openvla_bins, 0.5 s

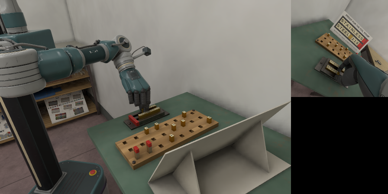R -8 38 662, 11 91 40, 50 30 -81, 2, tips 15 36 125, 16 60 126, 7 45 67, -10 41 59, -21 40 53. Camera 353, -9 -90 -43

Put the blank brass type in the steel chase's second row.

129 119 124 128 128 128 23 128 125 128 127 132 128 128 128 128 128 128 128 128 128 128
